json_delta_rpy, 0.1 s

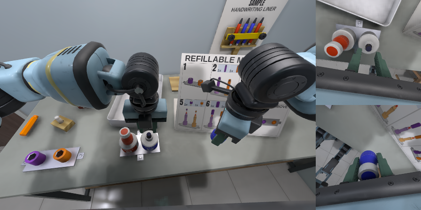R 368 -185 929, 1 -1 -100, 80 -60 1, 39. L 413 24 896, -1 0 -100, 0 -100 0, 32. Base. Camera 213 -2 1243, 66 -2 -75, -3 -100 0

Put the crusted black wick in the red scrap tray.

{"right": {"grip": 0.27}, "left": {"position": {"x": 0.4, "y": 0.1, "z": -8.8}}}
